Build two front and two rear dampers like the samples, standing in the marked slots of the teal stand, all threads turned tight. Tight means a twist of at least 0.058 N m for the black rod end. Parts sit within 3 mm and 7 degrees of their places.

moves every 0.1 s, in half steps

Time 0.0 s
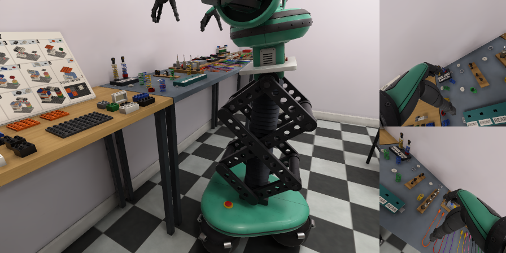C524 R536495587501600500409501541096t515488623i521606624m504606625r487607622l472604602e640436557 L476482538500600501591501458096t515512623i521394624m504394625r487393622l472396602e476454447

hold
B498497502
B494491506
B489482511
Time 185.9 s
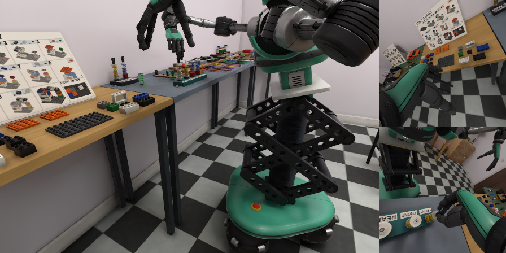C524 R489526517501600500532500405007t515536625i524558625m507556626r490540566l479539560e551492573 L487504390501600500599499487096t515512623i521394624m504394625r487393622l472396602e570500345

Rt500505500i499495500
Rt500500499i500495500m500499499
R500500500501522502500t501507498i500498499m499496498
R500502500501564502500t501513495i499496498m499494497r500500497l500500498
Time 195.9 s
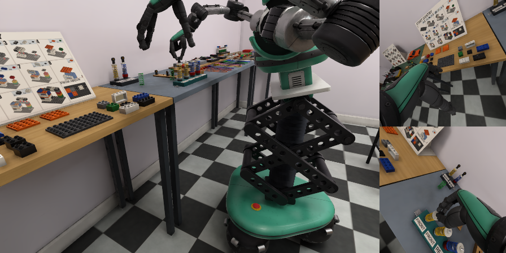C524 R488527516501600499403501524003t515536624i524554625m506555625r490541557l478541552e566472580 L487504390501600500599499487096t515512623i521394624m504394625r487393622l472396602e570500345

R497500500502616499500
R499500498502616499500r499501499l500501499e430472418
R500500500502614499500t501509497i499495498m500496498r500501499
R500500500502614499500t500502500i500499500m500499500r500499500l500499500e446468403
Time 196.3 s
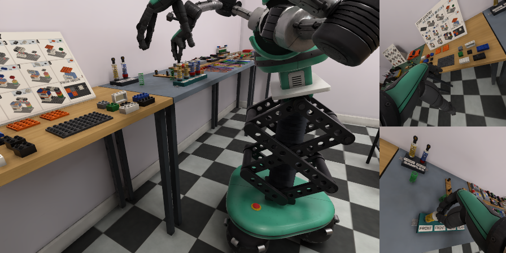C524 R488527517500600499443500582003t515536624i524554625m506555625r490542556l478542551e552466565 L487504390501600500599500487096t515512623i521394624m504394625r487393622l472396602e570500345

R502500499500598497500t500499500i500501500m500501500r500499501l500499501e466458408
R502498499502556499500t500499500i500502500m500502500
R502498499502502499500t500498500i500502500m500502500
R503500500499448498500t500498500i500503500m500502500e523492530
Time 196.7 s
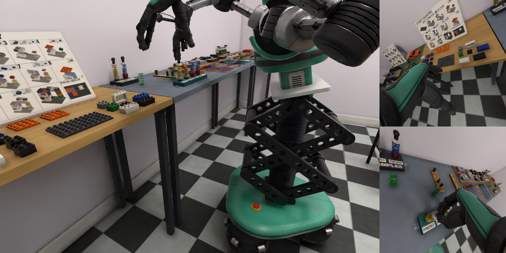C524 R488527517501600501476500597008t514534624i524556626m506558625r490541557l478541552e548461554 L487504390501600500599499487096t515512623i521394624m504394625r487393622l472396602e570500345

R503498500499414498500t501493500i500510500m500508500r500500502l501500502
R502498499500400500500t501493500i500511500m500509500l501498503
R502498499500396500500t501495500r500500504l501499505
R502500499500396500500r500499504
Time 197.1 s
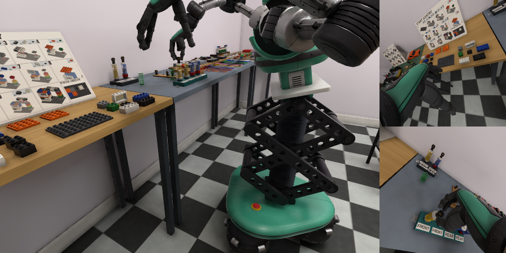C524 R488527516501600501418501557025t515527624i524567626m506566625r490541561l479539556e558461567 L487504390501600500599499487096t515512623i521394624m504394625r487393622l472396602e570500345

R502500499498398501500l500500503
R503500500498398501500r500500502e556542568
R501500502499398498500r500500502l500500502
R501500502499400498500r500500502
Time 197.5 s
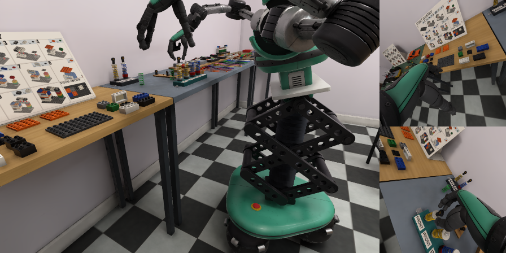C524 R489527516502600501401502487026t515526624i524567626m506567625r490540564l478539559e569470581 L487504390501600500599500487096t515512623i521394624m504394625r487393622l472396602e570500345

R501500502497402500500r500500502e524546532
R500500503497402500500r500500502
R500498503497402500500
R498500501497400500500
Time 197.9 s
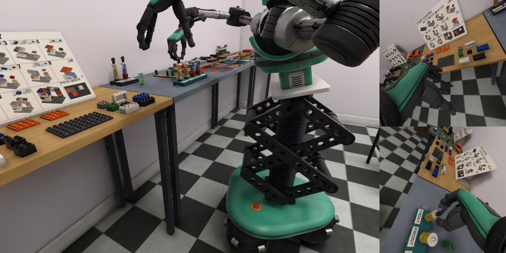C524 R489526516501600501433501425026t515526624i524567626m506567625r490540566l478539559e571479586 L487504390501600500599499487096t515512623i521394624m504394625r487393622l472396602e570500345

R500500500497398500500e457538483
R500500500499396498500
R500498500500396500500t500504500i499495500m500496500
R500502500500396500500t500505500i499494500m500495500e427518443
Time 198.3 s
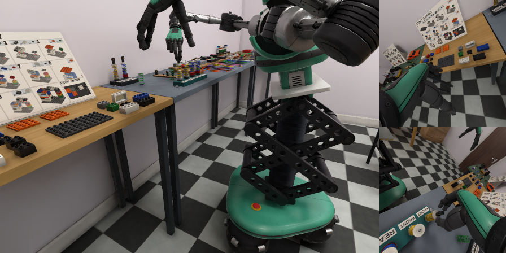C524 R489526516501600501501501400022t515528624i524565626m506565626r490540566l478539559e559487580 L487504390501600500599499487096t515512623i521394624m504394625r487393622l472396602e570500345

R500500500499406498500t500505500i500494500m500495500
R500500500499442498500t500505500i500494500m500494500
Rt500504500i500494500m500495500
Rt500504500i500494500m500494500
